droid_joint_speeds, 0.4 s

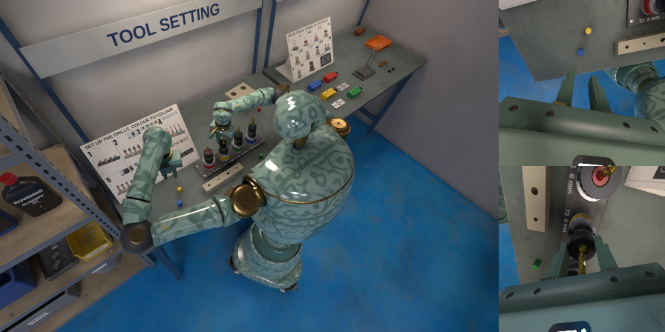R joints 93 5 -84 91 -135 117 112, 431 46 129, 0 0 -100, 91 42 0, 40. L joints 128 79 -99 126 154 -130 70, 353 354 242, 0 0 -100, -43 -90 0, 24. Torso joints 317. Base. Camera -184 490 1069, 39 -40 -83, -64 -76 7

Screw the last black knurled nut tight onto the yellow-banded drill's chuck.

[-0.11, -0.02, 0.13, 0.01, -0.24, 0.18, 0.73, 0.50, 0.00, 0.00, 0.00, 0.00, 0.00, 0.00, 0.00, 0.79, -0.001, 0.000, 0.000, 0.000]
